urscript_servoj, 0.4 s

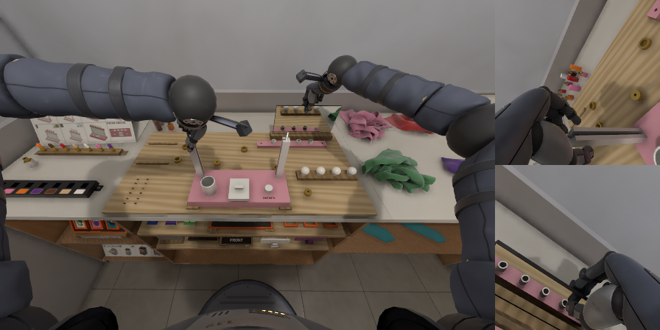R joints 100 35 -99 66 74 -54 39, 748 -241 958, 9 2 -100, 100 -1 9, 0, tips 15 38 124, 24 52 125, 6 52 125, -10 41 65, -21 39 59. L joints 115 33 -101 121 67 -100 74, 493 157 1001, 4 44 -90, -100 2 -3, 20, tips 15 -23 125, 15 -72 126, 6 -43 73, -10 -41 63, -21 -39 56. Torso joints 596. Base. Head 0 48. Camera 129 0 1306, 67 0 -74, 0 -100 0
servoj([1.7394, 0.6123, -1.7339, 1.1535, 1.2992, -0.9395, 0.6852]) # right
rq_move(255) # right
set_thumb([0.015, 0.038, 0.124]) # right
set_index([0.024, 0.052, 0.125]) # right
set_middle([0.006, 0.052, 0.125]) # right
set_ring([-0.010, 0.041, 0.065]) # right
set_little([-0.021, 0.039, 0.059]) # right
servoj([2.0144, 0.5839, -1.7715, 2.1114, 1.1747, -1.7441, 1.2860]) # left
rq_move(202) # left
set_thumb([0.015, -0.023, 0.125]) # left
set_index([0.015, -0.072, 0.126]) # left
set_middle([0.006, -0.043, 0.073]) # left
set_ring([-0.010, -0.041, 0.063]) # left
set_little([-0.021, -0.039, 0.056]) # left
set_torso([0.596])
set_base([0.000, 0.000, 0.0000])
set_head([0.0009, 0.8373])

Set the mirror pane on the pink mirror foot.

servoj([1.7746, 0.6128, -1.7125, 1.1578, 1.3161, -0.9857, 0.6694]) # right
set_thumb([0.025, 0.089, 0.083]) # right
set_index([0.016, 0.023, 0.107]) # right
set_middle([0.003, 0.024, 0.104]) # right
set_ring([-0.010, 0.040, 0.060]) # right
set_little([-0.020, 0.039, 0.055]) # right
servoj([2.0538, 0.5881, -1.7301, 2.0913, 1.2247, -1.7688, 1.2438]) # left
set_thumb([0.016, -0.023, 0.125]) # left
set_index([0.014, -0.071, 0.126]) # left
set_middle([0.006, -0.043, 0.074]) # left
set_ring([-0.010, -0.040, 0.066]) # left
set_little([-0.021, -0.039, 0.059]) # left
